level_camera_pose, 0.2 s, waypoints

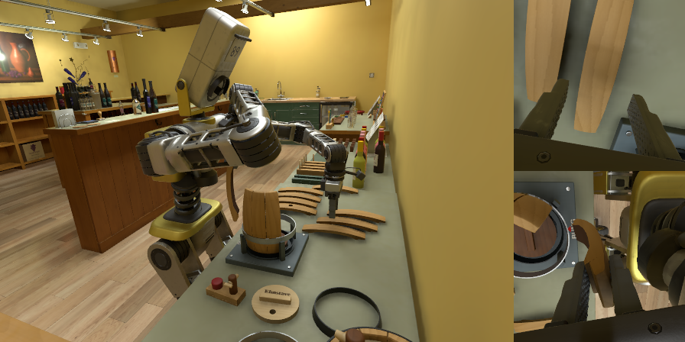R -92 248 854, -22 98 4, -96 -22 14, 21. L 247 458 921, 0 100 0, -37 0 -93, 60. Base. Camera 554, -2 31 95, 100 5 0
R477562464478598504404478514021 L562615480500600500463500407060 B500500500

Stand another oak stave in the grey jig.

R480562458478598498403478492000 L562615480500600500464500407060
